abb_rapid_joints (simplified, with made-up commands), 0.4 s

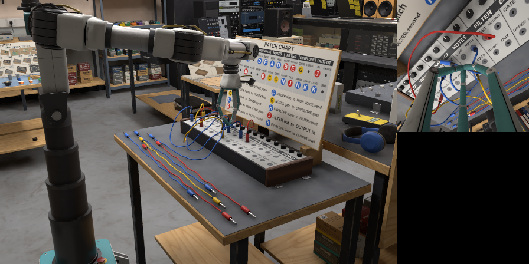R joints 81 25 -92 60 -94 81 11, 647 -104 111, -1 0 -100, -91 -42 1, 0, tips 0 -2 200, 5 4 201, -5 4 201. Torso joints 450. Base. Camera -19 -1448 607, 34 88 -34, 93 -37 -2
MoveAbsJ [81.3,24.8,-91.6,60.0,-94.4,81.5,11.0], v10, fine, tool0;
g_MoveTo 0.0;
Set_thumb [0.0,-2.3,200.1];
Set_index [5.1,3.8,201.0];
Set_middle [-5.1,3.8,201.2];
Set_torso [449.7];
Set_base [0.0,0.0,0.0];

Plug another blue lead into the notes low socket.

MoveAbsJ [83.7,26.0,-90.8,62.2,-93.4,84.1,11.8], v80, fine, tool0;
g_MoveTo 15.5;
Set_thumb [0.0,12.3,194.0];
Set_index [-12.2,-7.1,192.7];
Set_middle [13.5,-7.4,191.5];
